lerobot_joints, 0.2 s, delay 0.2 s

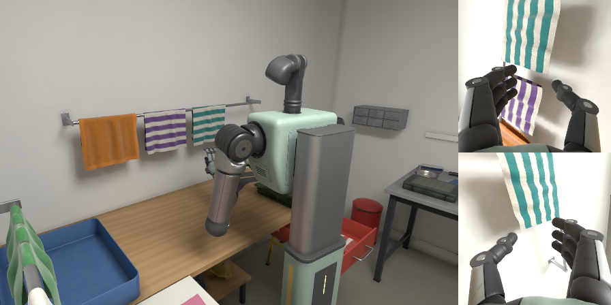R joints 5 11 -12 91 -1 32 15, 665 -155 1080, 77 30 56, -52 -21 83, 59, tips 0 -39 145, 23 37 146, 0 38 146, -23 38 146. L joints 8 9 -44 94 42 18 6, 630 54 1075, 87 -8 48, 48 -2 -88, 59, tips 0 39 145, 23 -38 147, 0 -38 146, -23 -38 146. Torso joints 785. Base. Camera -687 726 1550, 81 -50 -30, -52 -85 1
{"right_j1.pos": 4.9, "right_j2.pos": 11.5, "right_j3.pos": -12.5, "right_j4.pos": 90.9, "right_j5.pos": -1.2, "right_j6.pos": 31.8, "right_j7.pos": 15.1, "right_grip.pos": 47, "right_thumb_x.pos": 0.0, "right_thumb_y.pos": -39.2, "right_thumb_z.pos": 144.7, "right_index_x.pos": 23.0, "right_index_y.pos": 37.0, "right_index_z.pos": 146.2, "right_middle_x.pos": 0.0, "right_middle_y.pos": 37.6, "right_middle_z.pos": 146.3, "right_ring_x.pos": -23.0, "right_ring_y.pos": 37.5, "right_ring_z.pos": 146.3, "left_j1.pos": 8.0, "left_j2.pos": 8.8, "left_j3.pos": -43.9, "left_j4.pos": 94.4, "left_j5.pos": 41.5, "left_j6.pos": 18.1, "left_j7.pos": 5.5, "left_grip.pos": 47, "left_thumb_x.pos": 0.0, "left_thumb_y.pos": 39.2, "left_thumb_z.pos": 145.1, "left_index_x.pos": 23.0, "left_index_y.pos": -37.8, "left_index_z.pos": 146.6, "left_middle_x.pos": 0.0, "left_middle_y.pos": -37.8, "left_middle_z.pos": 146.3, "left_ring_x.pos": -23.0, "left_ring_y.pos": -37.9, "left_ring_z.pos": 146.5, "t1.pos": 784.7, "forward.pos": 0.0, "left.pos": 0.0, "turn_left.pos": 0.0}

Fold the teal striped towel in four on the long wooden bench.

{"right_j1.pos": 7.2, "right_j2.pos": 10.2, "right_j3.pos": -12.9, "right_j4.pos": 86.6, "right_j5.pos": -0.9, "right_j6.pos": 36.5, "right_j7.pos": 14.6, "right_grip.pos": 47, "right_thumb_x.pos": 0.0, "right_thumb_y.pos": -38.8, "right_thumb_z.pos": 144.8, "right_index_x.pos": 23.0, "right_index_y.pos": 37.0, "right_index_z.pos": 146.3, "right_middle_x.pos": 0.0, "right_middle_y.pos": 37.9, "right_middle_z.pos": 146.4, "right_ring_x.pos": -23.0, "right_ring_y.pos": 37.9, "right_ring_z.pos": 146.3, "left_j1.pos": 10.4, "left_j2.pos": 4.6, "left_j3.pos": -42.5, "left_j4.pos": 85.5, "left_j5.pos": 44.0, "left_j6.pos": 30.0, "left_j7.pos": 8.6, "left_grip.pos": 47, "left_thumb_x.pos": 0.0, "left_thumb_y.pos": 39.0, "left_thumb_z.pos": 145.2, "left_index_x.pos": 23.0, "left_index_y.pos": -37.3, "left_index_z.pos": 146.6, "left_middle_x.pos": 0.0, "left_middle_y.pos": -37.4, "left_middle_z.pos": 146.4, "left_ring_x.pos": -23.0, "left_ring_y.pos": -37.5, "left_ring_z.pos": 146.5, "t1.pos": 784.8, "forward.pos": 0.0, "left.pos": 0.0, "turn_left.pos": 0.0}
